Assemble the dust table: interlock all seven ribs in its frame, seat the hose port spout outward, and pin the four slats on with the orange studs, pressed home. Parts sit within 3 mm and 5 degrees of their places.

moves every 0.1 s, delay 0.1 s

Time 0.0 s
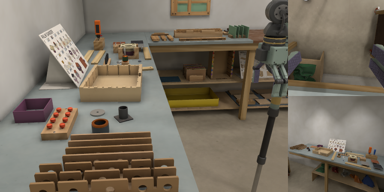C522 R601576454500600500515500401120e686543443

hold
B504500503
B513499512
B526498525
B540498538
B550498547
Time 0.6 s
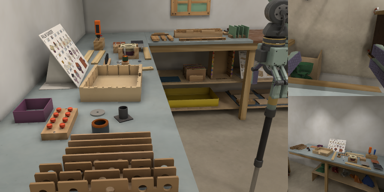C522 R597576449500600500520500402120e684543442

B558498554
B562498558
B563498560
B563498559
B559499555
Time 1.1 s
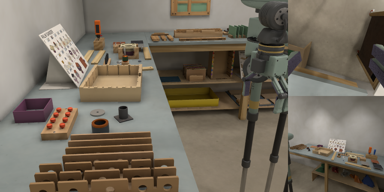C522 R584576423500600500540500408120e671543434

B551499548
B541498540
B530498529
B518499518
hold
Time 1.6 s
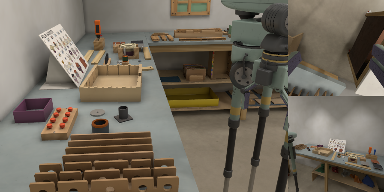C522 R578576403500600500554500416120e662543426

hold
hold
hold
hold
hold
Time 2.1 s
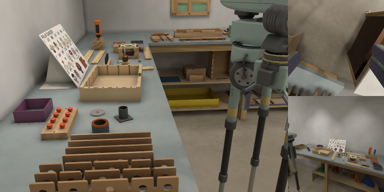C522 R579576402500600500554500416120e662543426

R495500499500496500460
R489501498500492500460
R482501497500487500460
R477501496500483500460
R475501495500481500460
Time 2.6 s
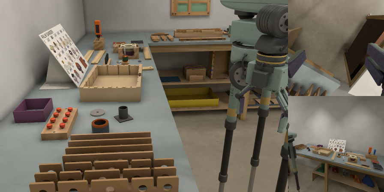C522 R573576401500600500565500424104e659539424

R474501495500481500460e480487487
R475501496500481500460e479495483
R475501496500481501460e479498483
R475501495499482501460e479502482
R474500495499482500460e478501482
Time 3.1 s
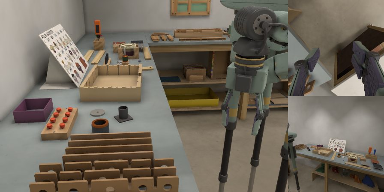C522 R560577399501600500588500452058e648534416

R474501496500481500465e477500484
R475501496500481500500e477502484
R475501496500481501500e478501486
R475502495500481501500e479496490
R475501495500481500500e477502487
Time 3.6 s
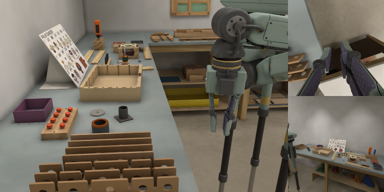C522 R546578397500600501599500485019e635534407

R475501495500481500500e475504487
R474501495499481500500e476498491
R475501496499482500500e478492495
R475501496500482501500e477495494
R474501496500481501500e476505490
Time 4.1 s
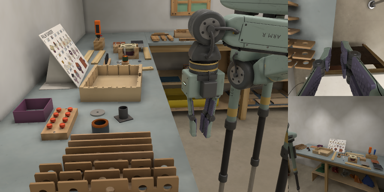C522 R533578394501600500598499519019e622533402

R474501495500481500500e475505491
R475501495499481500500
R475501496499481500500
R475501496500481501500
R474502495500481501500e475506494
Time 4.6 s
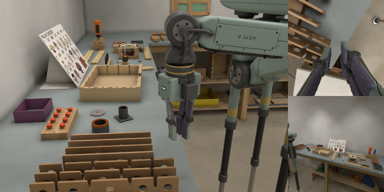C522 R519579392501600500585499552019e609532399

R474501495500481500500e474510493
R475501496500482500500e475504496
R475501496499482500500
R475501496499481500500
R474501495499481501500
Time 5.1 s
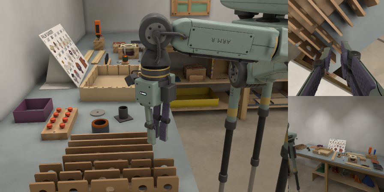C522 R505579389501600501562499578019e595533397

R474501495500481501500
R475501495500481500500
R476501496499482500500
R475501496499482500500
R474501496500481501500
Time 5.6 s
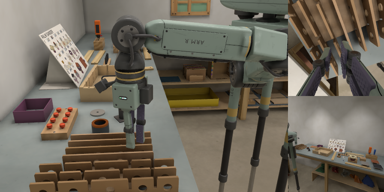C522 R492580387501600500531499595019e581532398

R475502495500481501500
R477504495499483500500
R480505496499485500500
R484507498499488500500
R490508498500493501500
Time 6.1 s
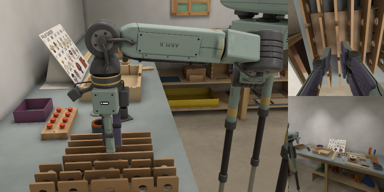C522 R479582384501600500500500600019e568533401

R495508499500497501500
R499506499
R500504500
R501503500
hold
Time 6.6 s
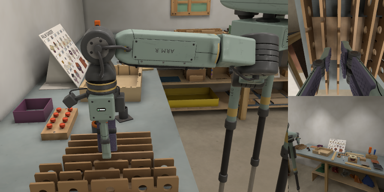C522 R478585384500600500496500600018e566535401

hold
hold
R498506502
R497513504
R497518505
R499518503
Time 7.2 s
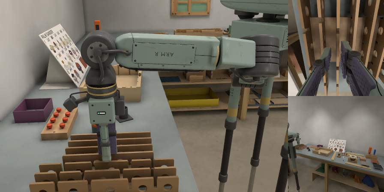C522 R477588385500600500496500600019e566536401

R500514501500499500500
R500510500
R500506500
R500503500
hold
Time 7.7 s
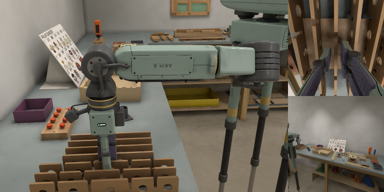C522 R477595386500600500495500600019e566539400

R500500500500500500482
hold
hold
hold
hold
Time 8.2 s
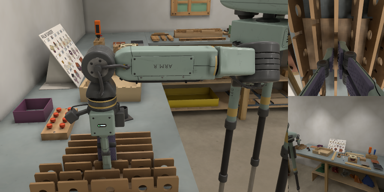C522 R477595386500600500495500600006e566539399

hold
hold
hold
hold
hold
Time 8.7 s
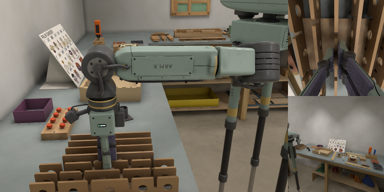C522 R477595386500600500495500600006e566539399

R500489500
R500477500
R500461501
R499454504500501500500
R497457519500505500500
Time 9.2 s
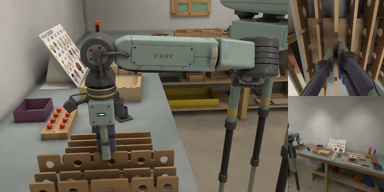C522 R477586386500600500495500600006e565535401

R494470536499510499500
R492483548499513499500e493497505
R491492553500515500500e492503502
R491498554501515500500
R492499554501515500500
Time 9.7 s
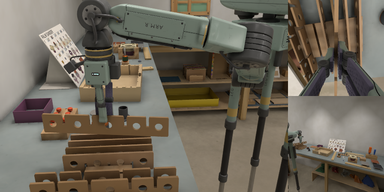C522 R474572405500600499513501599006e562530405

R492500555501515500500
R491500554501514500500
R491500553500514500500
R491500554500515500500
R492499554501515500500
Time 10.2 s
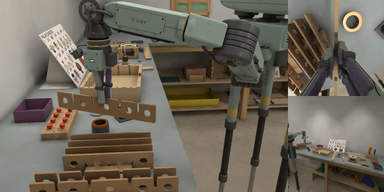C522 R469571434500600499539501592006e554529410

R492499554501515500500
R491500554500515500500
R491500555500515500500
R491500554501514500500
R492500553501514500500
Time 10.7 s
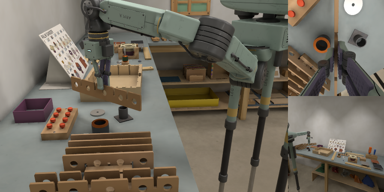C522 R464571463500600499563500577006e541528419

R492500553500515500500
R491500554500515501500
R491500555501515501500
R492500554501515500500
R492499554500514500500
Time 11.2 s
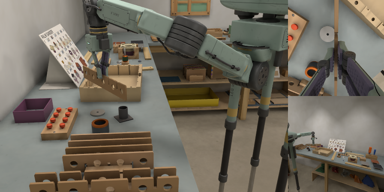C522 R460571492500600500582500557006e527529435

R491499553500514501500
R491500555500515501500
R491500554500515501500
R492500554501515501500
R492500554501515500500
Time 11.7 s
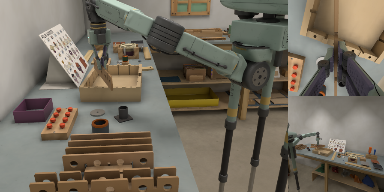C522 R455571520500600499594500533006e516531457

R491501553500514500500
R491501552500514501500
R493503549500513501500
R493506542500512501500
R495508529500508501500
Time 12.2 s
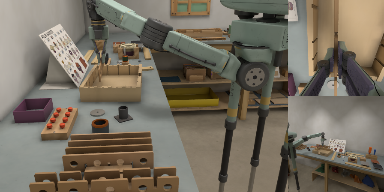C522 R451572549501600500600499507006e511535487

R497509517501505501500
R498509507
R499507502
R499504500
hold
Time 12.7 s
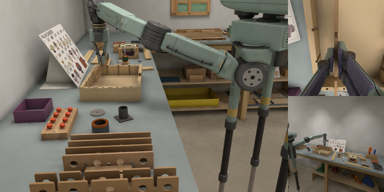C522 R449577558500600500600500498006e511539496

hold
R500500500
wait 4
R501500500
hold
hold
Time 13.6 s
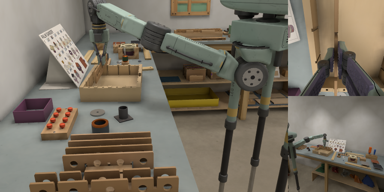C522 R450577558500600500600500498006e511539495

hold
R499501500
R499503500501500500500
R499506499502500500500
R500506498502500500500
R500504498
R500502498
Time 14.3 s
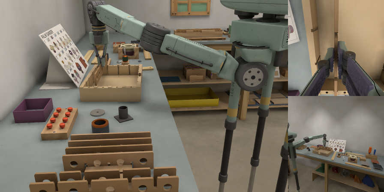C522 R449579557500600502600500498006e510540493

R500503499
R500504500
R500504500499500500500
R500504501498500500500
R500505501
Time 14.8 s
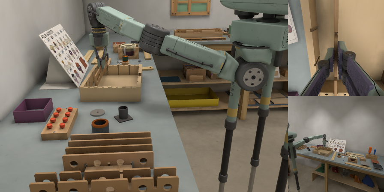C522 R449581557500600502600500498006e510540492

R500504501499500500500
R500502501
hold
R500500500
hold
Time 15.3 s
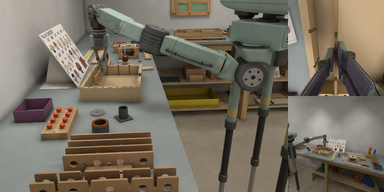C522 R449583557500600500600500498006e510541493

R500501500
R500504500
R500508500
R500515500
R500519500
R500520500
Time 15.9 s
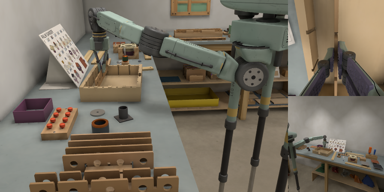C522 R449587558500600500600500498006e509543492

R500516500
R500511500
R500507500
R500504500
hold
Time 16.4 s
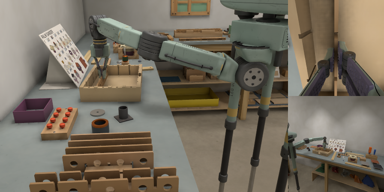C522 R449594557500600500600500498006e508546490

hold
R500501500500500500510
hold
hold
hold
hold
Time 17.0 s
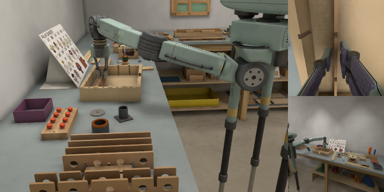C522 R449594557500600500600500498016e508546490

hold
R500489500
R501478498500499500500
R503470487500496500503
R504469472500493500500
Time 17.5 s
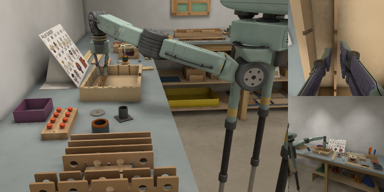C522 R450588557500600500600500499016e508544490

R506477457500490500500
R507489451500487499500
R508497447500486499500
R508499446500486499500
R509500445500486499500
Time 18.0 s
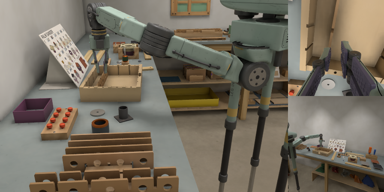C522 R453580533499600500598501521019e511537469

R508500445500486499500
R508501446500486499500
R508501446500486499500e521493458
R508500447499486500500
R509500446499486499500
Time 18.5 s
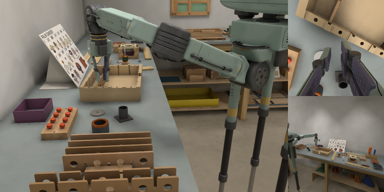C522 R457580504500600501589500545019e520534443

R509500445500486499500
R508500446500486500500
R508500447500486500500
R508500446500486499500
R508501446500486499500
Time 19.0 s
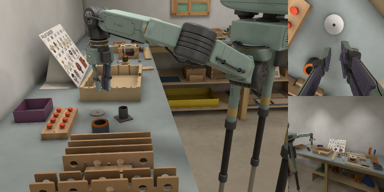C522 R462580475499600501574500567019e534532424

R508501447499486499500
R508500447499486500500
R508500446500486500500
R508500447500486500500
R508501446499486500500
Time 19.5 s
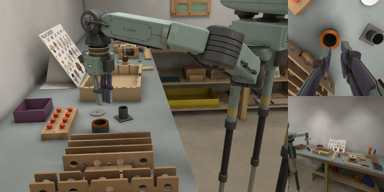C522 R467580446500600501555499584019e548533412

R508500447499486500500
R509500446500486499500
R509500446500486499500
R508501446499486500500
R508501446499486500500
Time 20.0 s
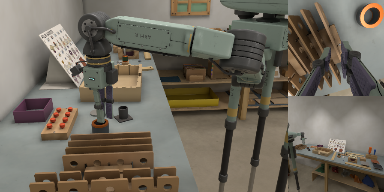C522 R471580417500600501531499595019e558534405

R508501448500486500500
R508501447500486500500
R508501448499487500500
R508502450499488500500
R507504457499489500500
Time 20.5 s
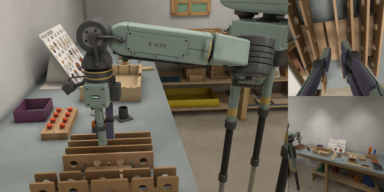C522 R475581389500600501506499600019e563536402

R505507470499492500500
R502508482499495500500
R501507492
R500506498
R500504500
